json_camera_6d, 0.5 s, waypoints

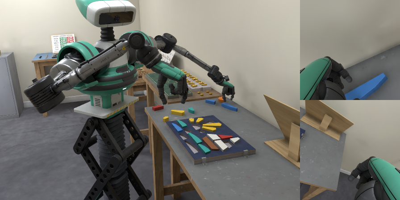R 76 0 936, 6 95 31, 100 -4 -5, 27, tips 15 18 125, 15 76 126, 7 44 74, -10 40 66, -21 39 60. L 499 -6 1876, 8 94 32, -89 21 -41, 22, tips 15 -21 124, 15 -73 125, 6 -43 74, -10 -40 66, -22 -39 60. Base. Camera 1522, -5 -95 -32
{"right": {"position": [0.076, 0.000, 0.936], "rotation": [0.033, -0.316, 0.948, 0.998, -0.045, -0.049], "gripper": 0.027, "thumb": [0.015, 0.018, 0.125], "index": [0.015, 0.076, 0.126], "middle": [0.007, 0.044, 0.074], "ring": [-0.010, 0.040, 0.066], "little": [-0.021, 0.039, 0.060]}, "left": {"position": [0.499, -0.006, 1.876], "rotation": [0.453, 0.252, -0.855, -0.888, 0.213, -0.407], "gripper": 0.022, "thumb": [0.015, -0.021, 0.124], "index": [0.015, -0.073, 0.125], "middle": [0.006, -0.043, 0.074], "ring": [-0.010, -0.040, 0.066], "little": [-0.022, -0.039, 0.060]}, "base": [0.000, 0.000, 0.000]}

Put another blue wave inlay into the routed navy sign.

{"right": {"position": [0.076, 0.000, 0.936], "rotation": [0.033, -0.316, 0.948, 0.998, -0.044, -0.049], "gripper": 0.027, "thumb": [0.015, 0.018, 0.125], "index": [0.015, 0.076, 0.126], "middle": [0.007, 0.044, 0.074], "ring": [-0.010, 0.040, 0.066], "little": [-0.021, 0.040, 0.060]}, "left": {"position": [0.502, 0.005, 1.882], "rotation": [0.454, 0.254, -0.854, -0.887, 0.219, -0.407], "gripper": 0.022, "thumb": [0.015, -0.022, 0.124], "index": [0.015, -0.073, 0.125], "middle": [0.005, -0.043, 0.074], "ring": [-0.009, -0.040, 0.066], "little": [-0.021, -0.039, 0.060]}, "base": [0.000, 0.000, 0.000]}
